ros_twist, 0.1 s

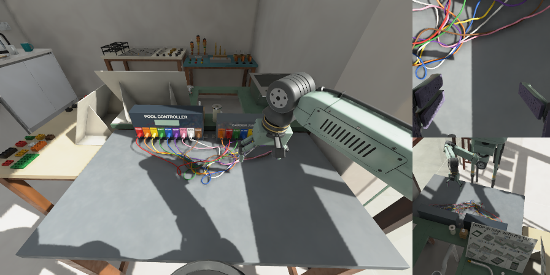R 608 -165 141, 20 0 -98, 0 -100 0, 110. Base. Camera 242 2 516, 77 2 -63, 2 -100 0

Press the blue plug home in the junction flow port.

finished: true
